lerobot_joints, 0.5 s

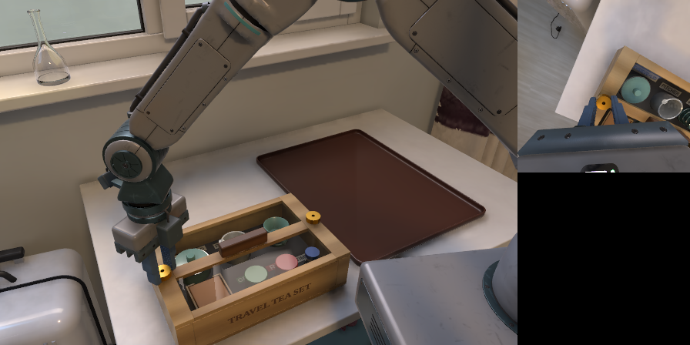R joints -65 45 7 95 -8 41 23, 248 517 102, 0 0 -100, 79 -61 0, 26. Torso joints 531. Base. Camera -237 413 594, 83 -10 -55, -12 -99 -1
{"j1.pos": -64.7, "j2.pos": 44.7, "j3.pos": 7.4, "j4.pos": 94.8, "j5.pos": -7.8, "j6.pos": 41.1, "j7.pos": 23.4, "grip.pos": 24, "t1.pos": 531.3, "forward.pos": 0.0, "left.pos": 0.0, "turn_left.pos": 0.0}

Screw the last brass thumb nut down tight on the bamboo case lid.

{"j1.pos": -76.3, "j2.pos": 44.8, "j3.pos": -8.8, "j4.pos": 94.8, "j5.pos": 8.8, "j6.pos": 41.7, "j7.pos": 75.6, "grip.pos": 13, "t1.pos": 531.3, "forward.pos": 0.0, "left.pos": 0.0, "turn_left.pos": 0.0}
